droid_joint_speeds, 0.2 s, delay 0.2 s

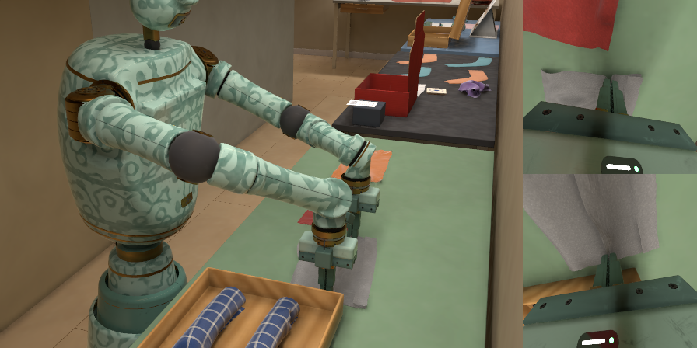R joints 99 27 -116 74 -104 76 -66, 573 -193 824, 0 0 -100, 100 1 0, 2. L joints 72 11 -67 66 95 -114 -5, 571 72 826, 0 -1 -100, 100 -2 0, 2. Torso joints 289. Base. Camera 813 -1222 1512, -32 87 -38, 94 35 0

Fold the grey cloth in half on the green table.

[0.19, 0.05, 0.01, 0.11, 0.04, 0.16, -0.04, 0.98, 0.15, 0.04, 0.00, 0.13, 0.26, -0.22, 0.21, 0.99, 0.000, 0.000, 0.000, 0.00]
